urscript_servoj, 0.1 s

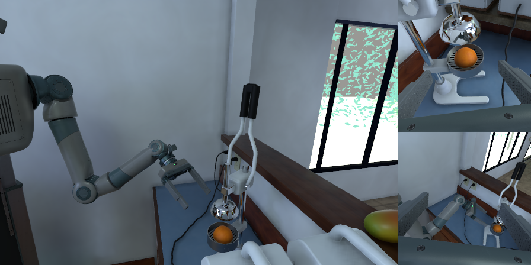R joints 78 24 -14 124 -75 88 18, 430 -35 827, 7 93 -36, 100 -8 -2, 128. L joints 17 -2 35 113 27 -83 141, 663 401 293, 83 -12 -55, -15 -99 0, 120. Torso joints 822. Camera 1026 -216 751, -49 83 -27, 86 51 3
servoj([1.3577, 0.4128, -0.2388, 2.1662, -1.3046, 1.5289, 0.3098]) # right
rq_move(0) # right
servoj([0.2997, -0.0265, 0.6074, 1.9748, 0.4656, -1.4510, 2.4659]) # left
rq_move(16) # left
set_torso([0.822])

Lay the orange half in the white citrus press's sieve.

servoj([1.3575, 0.4128, -0.2393, 2.1653, -1.3053, 1.5291, 0.3091]) # right
servoj([0.2859, -0.0209, 0.6235, 2.0358, 0.4834, -1.5039, 2.4820]) # left
